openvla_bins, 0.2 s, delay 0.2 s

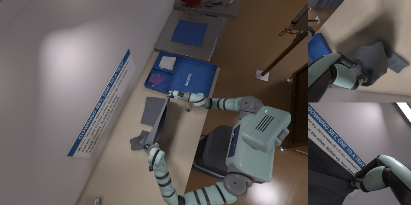R 97 -47 1004, -60 5 80, -71 -49 -51, 0, tips 16 34 104, 18 41 105, 4 35 104. L -43 262 903, -70 0 71, -70 15 -70, 0, tips 16 -38 103, 18 -49 106, 4 -40 103. Base. Camera 1213, -10 -38 -92

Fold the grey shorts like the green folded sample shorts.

141 136 136 127 130 127 0 128 128 128 128 128 128 128 128 128 140 137 136 121 133 134 0 128 128 128 128 128 128 128 128 128 128 128 128
